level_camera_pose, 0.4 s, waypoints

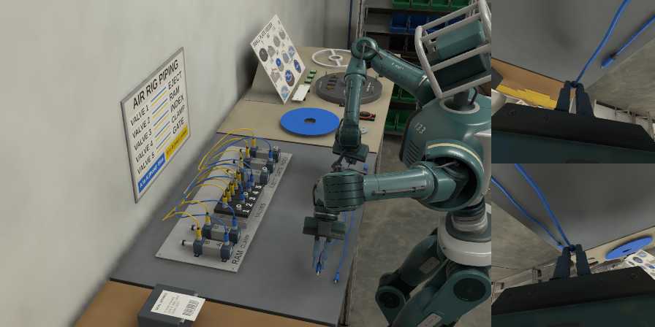R 338 1056 1742, 17 79 59, -91 -11 41, 12. L 171 1058 1213, -17 79 -59, 98 8 -18, 12. Base. Camera 1129, -1 52 85, 100 2 0
R584764686517579559409489541012 L543765553483579441598508482012 B500500500

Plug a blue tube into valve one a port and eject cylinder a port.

R572742685500595532424480562000 L533744562484595472598519508000
